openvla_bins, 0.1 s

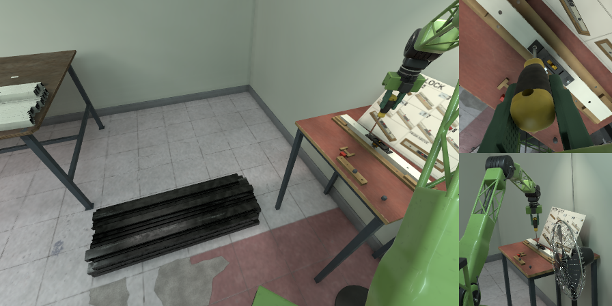R 641 -183 860, 0 70 71, 98 14 -15, 31. Camera 1519, 0 -71 -71

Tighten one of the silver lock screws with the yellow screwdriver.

128 127 127 128 125 124 1
